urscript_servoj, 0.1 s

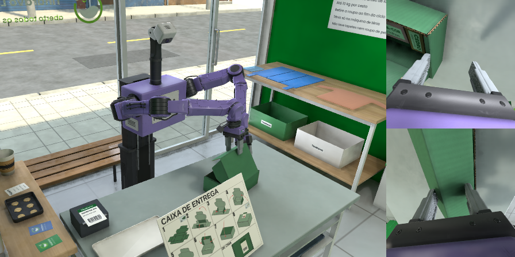R joints 112 5 72 67 -42 -96 -3, 576 23 194, 14 0 -99, -99 -1 -14, 57. L joints 122 43 43 110 -84 -41 81, 563 162 85, 43 -24 -87, -1 96 -27, 80. Torso joints 763. Base. Camera 1353 -1212 1001, -58 69 -44, 75 66 5
servoj([1.9483, 0.0902, 1.2569, 1.1669, -0.7273, -1.6784, -0.0592]) # right
rq_move(102) # right
servoj([2.1274, 0.7575, 0.7522, 1.9125, -1.4575, -0.7203, 1.4098]) # left
rq_move(38) # left
set_torso([0.763])
set_base([0.000, 0.000, 0.0000])

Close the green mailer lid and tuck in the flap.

servoj([1.9512, 0.1534, 1.2029, 1.3955, -1.0183, -1.4642, 0.0505]) # right
servoj([2.1180, 0.7354, 0.7461, 1.9021, -1.4600, -0.7320, 1.4167]) # left
rq_move(39) # left
set_base([0.000, 0.000, 0.0002])
